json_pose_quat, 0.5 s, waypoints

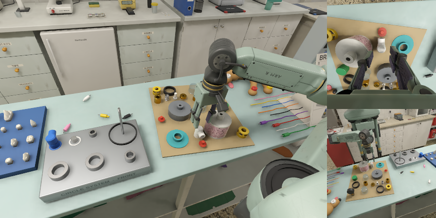R 562 -23 99, 1 0 -100, 0 100 0, 43. Base. Camera 192 255 558, 68 -24 -69, -28 -96 5
{"arm": {"position": [0.562, -0.023, 0.099], "rotation": [0.005, 0.000, 1.000, 0.002], "gripper": 0.043}, "base": [0.000, 0.000, 0.000]}

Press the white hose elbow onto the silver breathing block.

{"arm": {"position": [0.560, -0.022, 0.082], "rotation": [0.003, 0.000, 1.000, 0.002]}}
